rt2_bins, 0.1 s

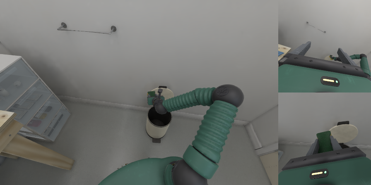R 572 -366 677, 76 -26 -59, -32 -95 0, 45. L 346 362 1113, 73 -68 -7, -65 -72 25, 110. Base. Head -25 50. Camera 102 -33 1395, 58 -27 -77, -42 -91 0

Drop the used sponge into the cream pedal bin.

0 122 120 111 128 128 125 156 128 128 128 128 128 128 0 128 128 128 128 128
